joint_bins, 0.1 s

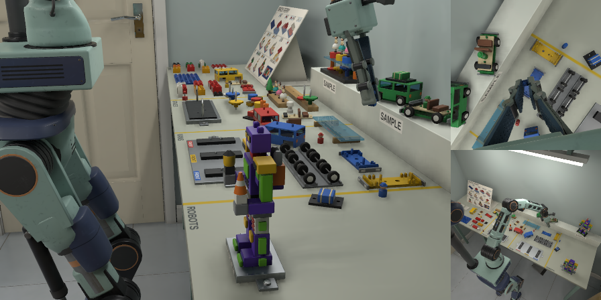R joints -3 48 -29 85 22 37 12, 640 -214 145, 22 -20 -95, -68 -73 0, 12. Torso joints 403. Base. Camera 229 -1120 349, 13 94 -32, 99 -14 -1

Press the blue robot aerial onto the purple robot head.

131 122 123 135 128 129 131 0 128 128 128 128
